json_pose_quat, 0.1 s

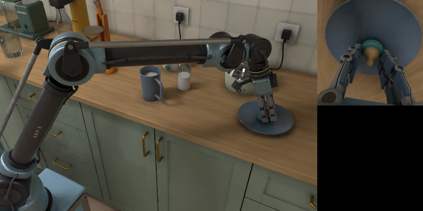R 944 586 41, 34 9 -94, -26 97 0, 44. Camera 995 -276 673, -40 69 -61, 88 48 -2
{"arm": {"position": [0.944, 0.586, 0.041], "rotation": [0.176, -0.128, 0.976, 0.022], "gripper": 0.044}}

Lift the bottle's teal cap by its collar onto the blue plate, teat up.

{"arm": {"position": [0.944, 0.586, 0.036], "gripper": 0.039}}
